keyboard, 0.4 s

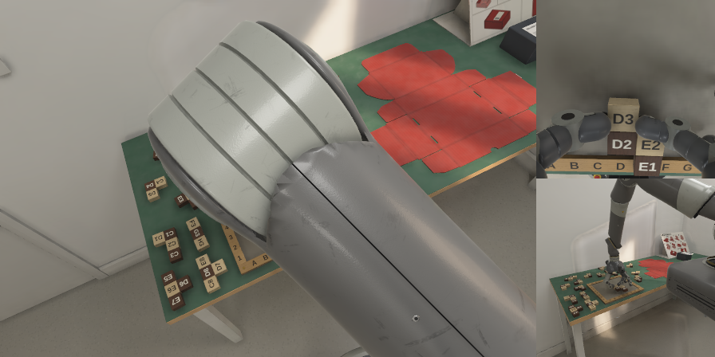R -75 737 383, 2 100 1, 91 -2 41, 21, tips 0 -25 159, 30 95 176, 0 19 161, -30 95 176. Base. Camera 775, -10 83 55, 99 12 0

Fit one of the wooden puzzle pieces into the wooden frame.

> f11 x14
